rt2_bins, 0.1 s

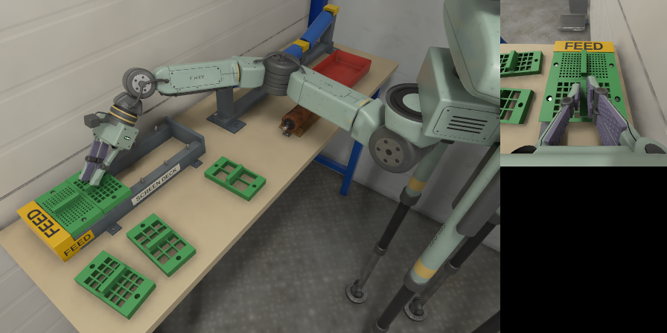R 903 201 94, 28 69 -67, 93 -38 1, 11. Base. Camera 404 635 682, 18 -68 -71, -96 -26 1

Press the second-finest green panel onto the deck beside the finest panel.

0 128 128 126 128 128 128 254 128 128 128
